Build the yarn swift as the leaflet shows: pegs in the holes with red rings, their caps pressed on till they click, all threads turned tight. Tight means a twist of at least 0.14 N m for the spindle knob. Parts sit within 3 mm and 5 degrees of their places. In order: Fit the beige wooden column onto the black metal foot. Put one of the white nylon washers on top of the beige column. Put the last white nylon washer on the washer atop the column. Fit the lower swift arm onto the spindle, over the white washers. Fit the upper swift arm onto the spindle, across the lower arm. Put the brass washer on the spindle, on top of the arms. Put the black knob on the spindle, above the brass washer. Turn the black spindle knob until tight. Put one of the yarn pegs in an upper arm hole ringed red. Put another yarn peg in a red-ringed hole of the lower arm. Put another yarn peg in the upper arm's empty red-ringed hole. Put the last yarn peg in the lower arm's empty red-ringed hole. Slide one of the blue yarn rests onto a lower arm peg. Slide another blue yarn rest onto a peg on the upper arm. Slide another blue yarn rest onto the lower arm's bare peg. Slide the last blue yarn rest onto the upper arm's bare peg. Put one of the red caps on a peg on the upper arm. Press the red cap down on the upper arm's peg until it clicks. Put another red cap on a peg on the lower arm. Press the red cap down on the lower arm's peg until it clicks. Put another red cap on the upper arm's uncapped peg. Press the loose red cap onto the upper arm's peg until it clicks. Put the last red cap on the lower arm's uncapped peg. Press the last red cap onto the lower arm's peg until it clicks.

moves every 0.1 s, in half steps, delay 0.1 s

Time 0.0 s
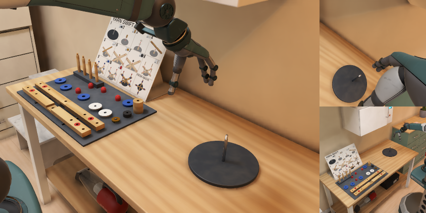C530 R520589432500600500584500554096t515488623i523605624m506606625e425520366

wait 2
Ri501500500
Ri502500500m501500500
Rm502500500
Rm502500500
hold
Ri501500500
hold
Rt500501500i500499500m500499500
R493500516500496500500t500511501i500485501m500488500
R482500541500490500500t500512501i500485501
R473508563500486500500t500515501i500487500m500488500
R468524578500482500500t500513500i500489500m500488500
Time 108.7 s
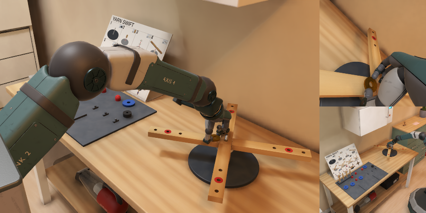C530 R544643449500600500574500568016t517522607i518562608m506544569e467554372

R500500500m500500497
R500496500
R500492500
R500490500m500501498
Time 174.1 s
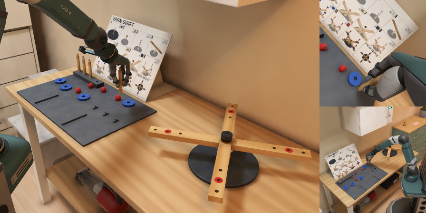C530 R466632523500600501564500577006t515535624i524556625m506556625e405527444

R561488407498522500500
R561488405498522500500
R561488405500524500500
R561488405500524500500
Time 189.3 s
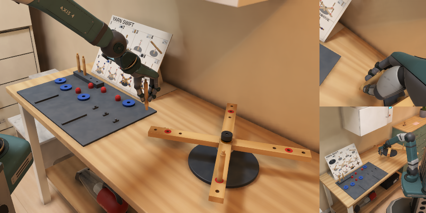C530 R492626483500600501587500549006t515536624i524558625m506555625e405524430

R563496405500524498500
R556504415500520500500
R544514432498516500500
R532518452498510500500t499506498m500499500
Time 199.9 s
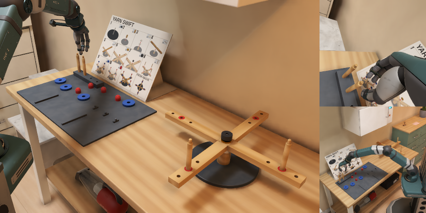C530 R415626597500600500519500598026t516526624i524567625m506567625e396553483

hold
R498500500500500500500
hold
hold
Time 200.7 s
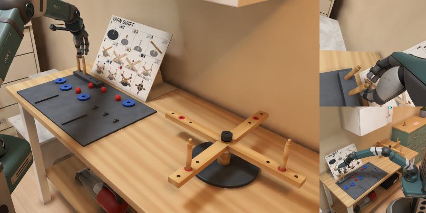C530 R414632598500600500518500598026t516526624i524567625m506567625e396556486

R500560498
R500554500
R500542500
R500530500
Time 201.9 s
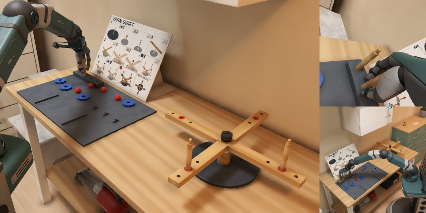C530 R414649598500600500519500598018t516530624i524563625m506563625e397562490

Rt500504500i500495500m500495500
Rt500504500i500495500m500495500
Rt500504500i500495500m500495500
Rt500505500i500495500m500495500
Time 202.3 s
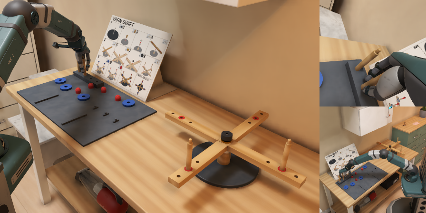C530 R414649598500600500519500598009t515534625i524558626m506558625e397562489

Rt500502499i499499499m500500499
Rt501506498i499498499m500499499
R500496500t501507497m500498498
R500478500t501507498i499496499m500497499
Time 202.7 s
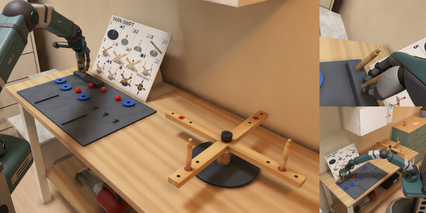C530 R414649598500600500519500598007t515535624i524557625m506557625e397562489

R502458498
R513442485500502500500
R528434468500506500500
R547446447500510500500
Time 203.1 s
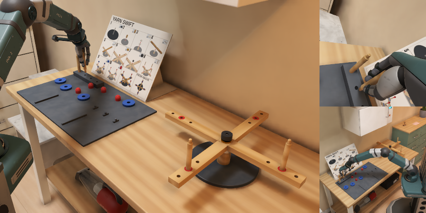C530 R416639596500600500520500598006t515536624i524557626m507557625e397558487

R560466431500512500500
R568482422498514500500
R572488418498514500500
R572492418498516500500
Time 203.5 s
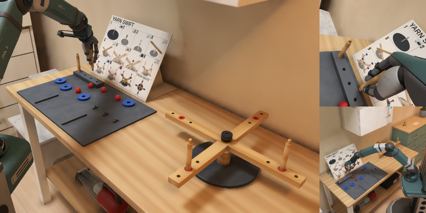C530 R429633581500600500529500596006t515536624i524557626m507557625e400546476

R574494418500516500500
R574494418500516500500
R574492418498516500500
R574492420498518500500
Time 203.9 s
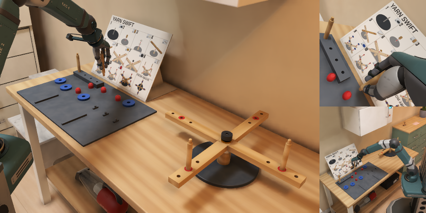C530 R444631564500600501540499591006t515536624i524557626m507557625e404538465

R576492418498518500500
R576492418498518500500
R574492418500520500500
R574494418500520500500
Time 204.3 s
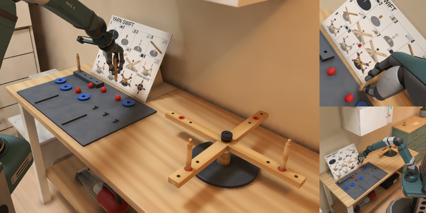C530 R459629546500600500553500585006t515536624i524557626m507557625e407533456

R576494418498520500500
R576492418498520500500
R574492416498520500500
R574492416500520498500
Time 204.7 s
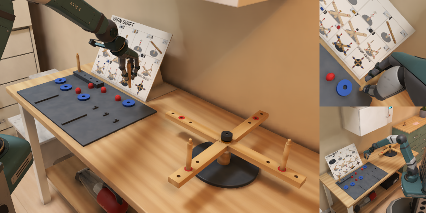C530 R474628529500600500565500576006t515536624i524557626m507557625e409530448

R576494416500522498500
R576492416500522500500
R574492416498522500500
R574492416498522500500
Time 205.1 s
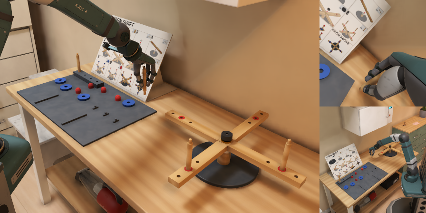C530 R489626512500600501577500564006t515536624i524557626m507557625e412528442

R576494416500522500500
R576496414500520498500
R574496414498520498500
R570498418498520500500
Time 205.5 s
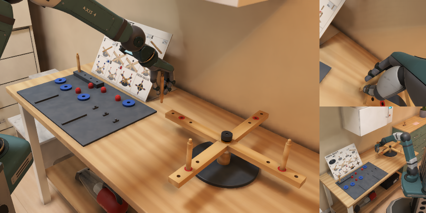C530 R505625494500600500586500551006t515536624i524557626m507557625e416529437

R566502422500518500500
R555512435500516500500
R543516450500512498500t500505499
R524514471
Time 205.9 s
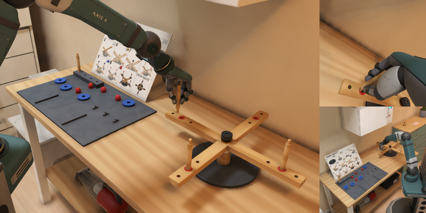C530 R517627480500600500592500539006t515536624i524557626m507557625e421530434

hold
hold
hold
R502502500502504502500
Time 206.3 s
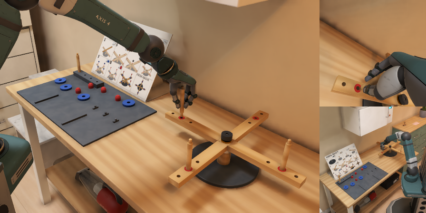C530 R519628477500600500592500538006t515535624i524557626m507557625e423531434

R504504504506508504500
R504504504506508502500
R502504504
R500508502
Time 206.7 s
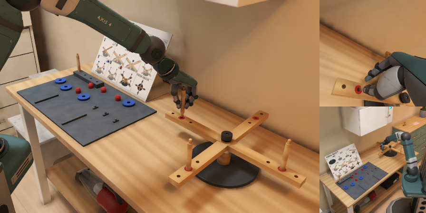C530 R520629478499600503594500534006t515535624i524557626m507557625e424532434

R500514500
R500516500
R500516500
R500516500
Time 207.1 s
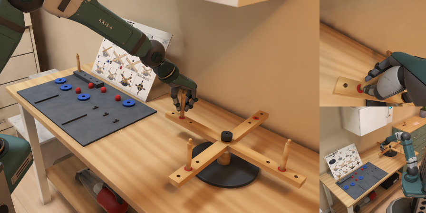C530 R520631478499600503594500534006t515535624i524557626m507557625e425533434

R500516500
R500510500
hold
hold
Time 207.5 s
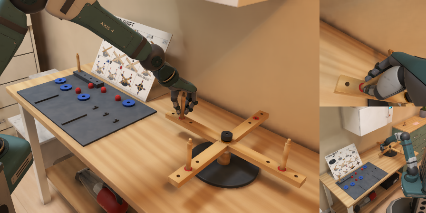C530 R520634478499600503594500534006t515535624i524557626m507557625e426533435

R489500489500502502500
R481500479500504502500
R474500471500504500500
R474500467500504500500
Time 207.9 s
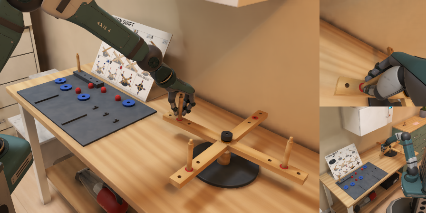C530 R517634475498600504595500532006t515535624i524557626m507557625e425532434

R474500461500504500500
R474500457500506500500
R474502453500506500500
R477500451500508500500
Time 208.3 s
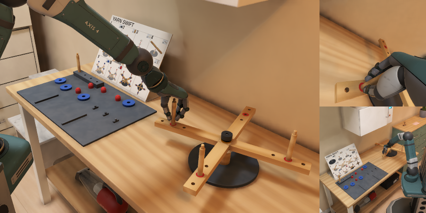C530 R511634467499600504596500528006t515535624i524557626m507557625e420529430

R481500445500510502500
R483500443498510502500
R487500441498510500500
R491500438500512500500
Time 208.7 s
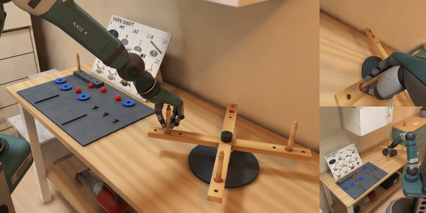C530 R507634456499600504598500522006t515535624i524557626m507557625e415526426

R495500436500514500500
R499500436500514500500
R505500436498514500500
R509502437498514502500
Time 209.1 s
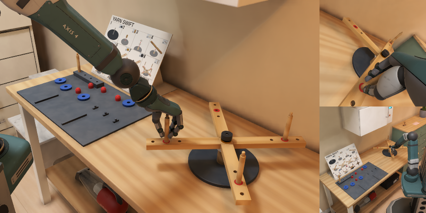C530 R506634443500600504599500511006t515535624i524557626m507557625e412525422

R513500439500512500500
R515500443500512500500
R517500445500512500500
R519502449500510500500
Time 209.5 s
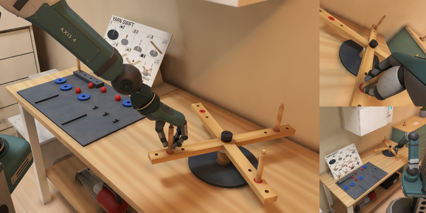C530 R509634431500600504600500502006t515535624i524557626m507557625e413525420

R520500455500510500500
R520500459500508500500
R520500463498506500500
R518500469500506500500
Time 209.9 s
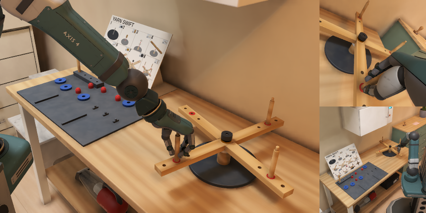C530 R513634423500600504600500495006t515535624i524557626m507557625e415526417

R511500481
hold
hold
hold
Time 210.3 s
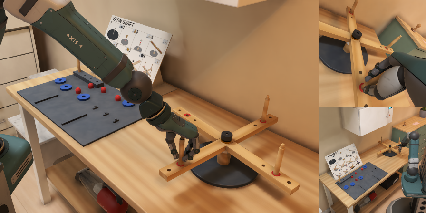C530 R515634419500600504600500493006t515535624i524557626m507557625e417527416

Rt501504499i500497499m500498499
Rt500501500i500499500m500499500
Rt500499500i500501500m500501500
Rt500497500i500504500m500504500
Rt500495500i500507500m500506500
Rt500491500i500512500m500511500
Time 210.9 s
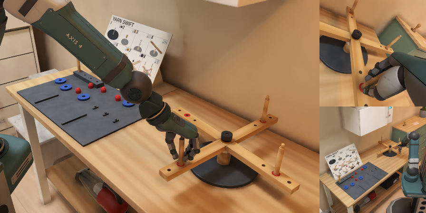C530 R515634419500600504600500493011t515533625i524559626m507559625e417527416

Rt500494500i500508500m500508500
Ri500504500m500504500
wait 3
R500498500
R500492500
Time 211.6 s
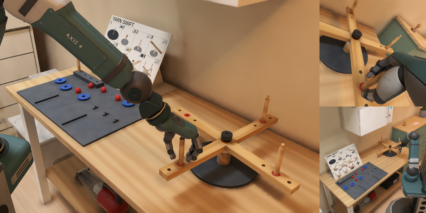C530 R515634419500600504600500493026t515526625i524568626m507567625e417527416

R500472500
R498450500
R498424500
R498408502
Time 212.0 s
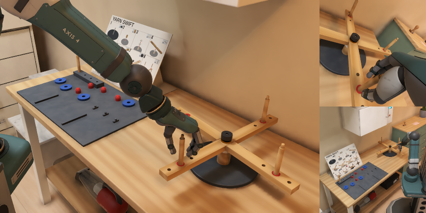C530 R515628419500600504600500493026t515526625i524568626m507567625e414525417

R495406510500498500500
R485416525500494500500
R469450554500486500500
R454482581500480500500
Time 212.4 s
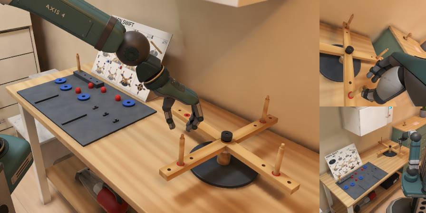C530 R513609421500600504600500495026t515526625i524568626m507567625e403522417

R447502595500478500500
R445508597500476502500
R445510599500476502500
R445510599500474500500
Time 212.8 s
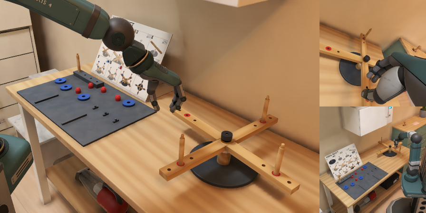C530 R503607439500600503599500511026t515526625i524568626m507567625e394520419

R445510601500474500500
R443510601500474500500
R443510601500472500500
R443508603500472500500
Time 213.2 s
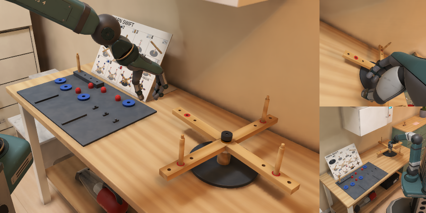C530 R491609459500600502595500530026t515526625i524568626m507567625e389520419

R443510603500472502500
R441512601500472502500
R441510601500472500500
R441510601502472500500
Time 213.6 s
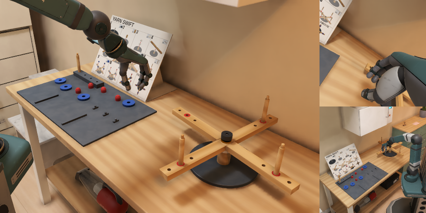C530 R480611479499600501587500549026t515526625i524568626m507567625e389520420

R439510603502472500500
R439510601500474500500
R439510601500474502500
R439510601500474500500
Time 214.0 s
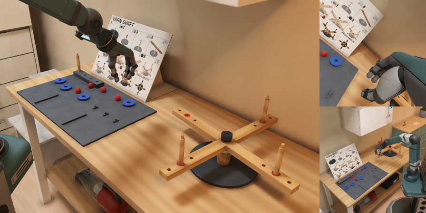C530 R468613499499600501575500566026t515526625i524568626m507567625e391520424

R439510601502474500500
R439510601502476500500
R439510601502476500500
R439510599502478500500
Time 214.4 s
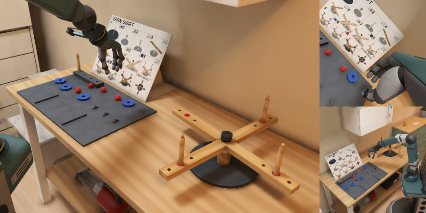C530 R458614517499600500563500578026t515526625i524568626m507567625e395522432

R439510599502478500500
R439510597500480500500
R439512597500480500500
R441512597502480500500
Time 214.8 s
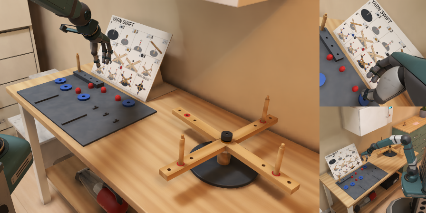C530 R445616540499600500547501588026t515526625i524568626m507567625e397525443

R441510597502482500500
R439510597502482500500
R439510597502484500500
R441512597502484500500
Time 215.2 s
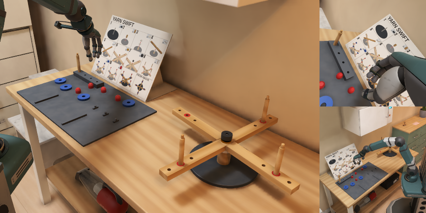C530 R433618560500600499535501594026t515526625i524568626m507567625e398531456

R441512597502486500500
R441512595502486500500
R441510595502486500500
R443510595502488500500
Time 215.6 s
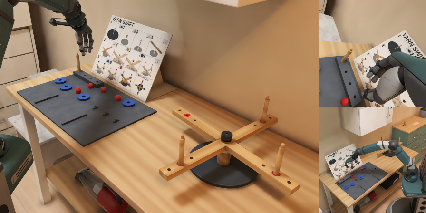C530 R421620581500600499524501597026t515526625i524568626m507567625e397540471

R445514593502490500500
R448518585502490500500
R458528570502492500500
R469532552
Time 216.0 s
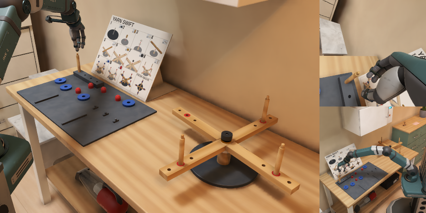C530 R409623600500600499516501599026t515526625i524568626m507567625e394555485

R483522527502498500500
hold
hold
hold
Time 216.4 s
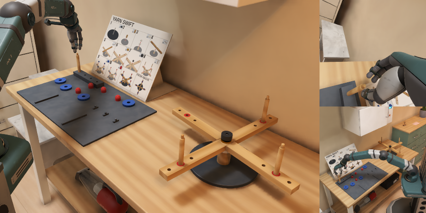C530 R405627607500600500513500599026t515526625i524568626m507567625e393563491

R500524502
R500548504
R500562504
R500564500
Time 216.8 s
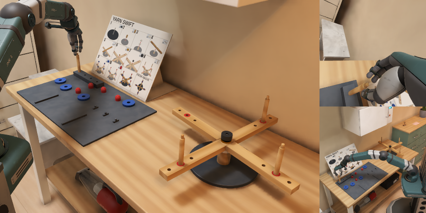C530 R405630607500600500513500599026t515526625i524568626m507567625e394565492

R500560498
R500554500
R500542500
R500530500
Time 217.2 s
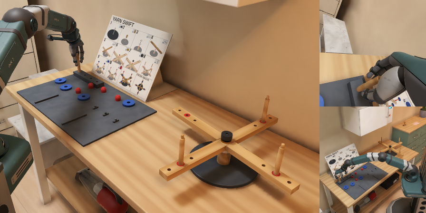C530 R405644607500600500513500599026t515526625i524568626m507567625e394569494

R500516500
hold
hold
hold
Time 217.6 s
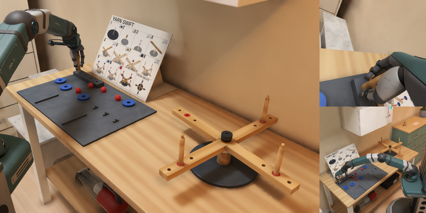C530 R405649607500600500513500599026t515526625i524568626m507567625e394570495

Rt500507500i500494500m500495500
hold
Rt500507500i500493500m500495500
Rt500506500i499493500m500495500
Rt500505500i500493500m500495500
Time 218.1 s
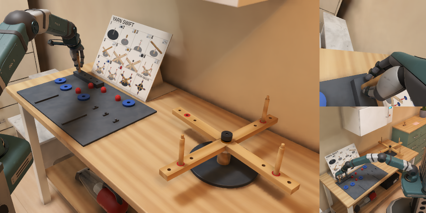C530 R405649607500600500513500599013t515533625i524561626m507562625e394570495

Rt500505500i500493500m500495500
Rt500501499i500497499m500499499
Rt501506498i499497499m500498499
Rt501508497i499497498m500497498
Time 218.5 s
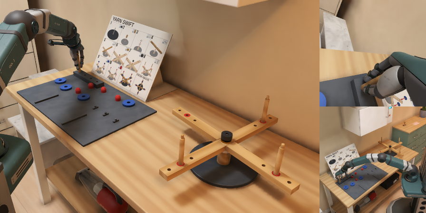C530 R405649608500600500513500599007t515535625i524556626m507559625e394570495

hold
R500490500
R500470500i499496499
R511456487500502500500
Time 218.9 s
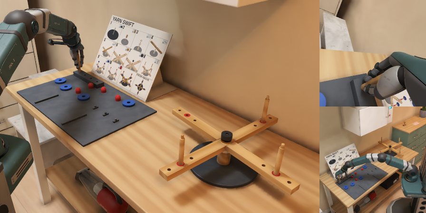C530 R405648608500600500513500599006t515537624i524556626m507559625e394570494

R532456466500506500500
R553466445500510500500
R565476433498512500500
R572484424498514500500
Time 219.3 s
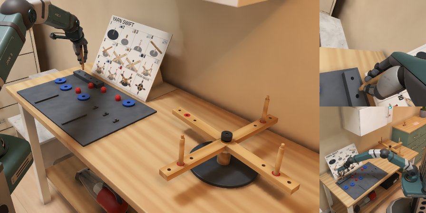C530 R413639599500600501518499598005t515537624i524556626m507559625e396560489

R574488424498514500500
R574490424498514500500
R574490424498514500500
R576490422500516500500
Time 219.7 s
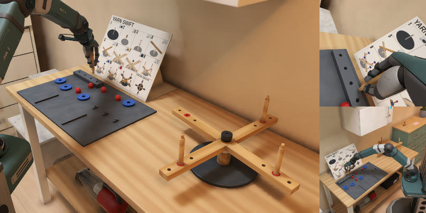C530 R429637583500600500529500596005t515537624i524556626m507559625e401548478

R576490422500516500500
R576490422498516500500
R576488422498516500500
R576488422498518500500
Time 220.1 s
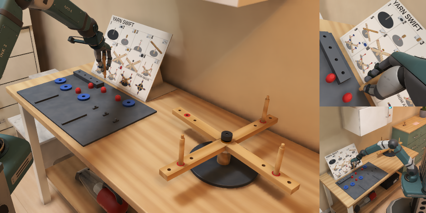C530 R444635566500600501540500591005t515537624i524556626m507559625e405540468

R576490424498518500500
R578490424498518500500
R578488422500518500500
R576488420500520500500
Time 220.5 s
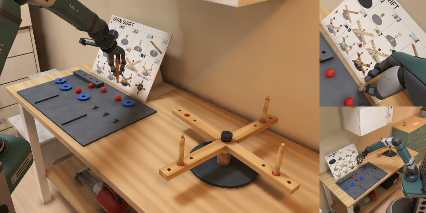C530 R460632550500600500553500585005t515537624i524556626m507559625e408535459

R576490420498520500500
R578490422498520500500
R578490422500520500500
R576490420500520498500
